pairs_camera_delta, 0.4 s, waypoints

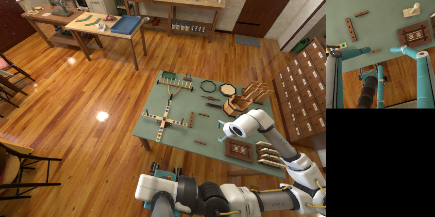R 392 159 794, 15 28 95, 47 82 -32, 60, tips 0 -36 199, 31 18 200, -31 18 200. Base. Camera 1911, -1 -52 -86

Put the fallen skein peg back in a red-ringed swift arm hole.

position x=+0 y=+0 z=+0 grip=-1 thumb thumb_x=+0 thumb_y=+0 thumb_z=+0 index index_x=+0 index_y=+0 index_z=+0 middle middle_x=+0 middle_y=+0 middle_z=+0 | base forward=+38 left=+30 turn_left=+0.0
